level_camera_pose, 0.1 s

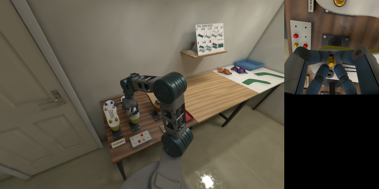R -82 595 504, 0 100 0, 23 0 97, 21, tips 0 -20 158, 20 0 157, 0 20 157, -20 0 157. Base. Camera 794, 0 64 77, 100 0 0
R480649376500600500523500597021t500500500i500500500m500500500r500500500 B500500500

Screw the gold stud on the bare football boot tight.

R479649376500600500473500596022m500499500
